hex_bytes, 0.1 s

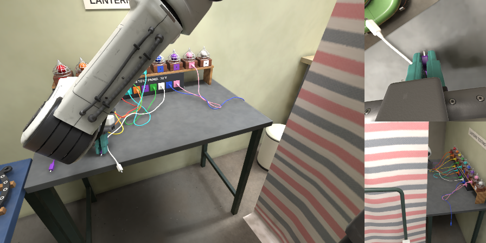R -284 471 509, 1 94 -35, -100 0 -3, 11. Base. Camera 1309, 1 56 83, 100 -1 0

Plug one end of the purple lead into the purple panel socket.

8547FF7FA800800800FFF800800800
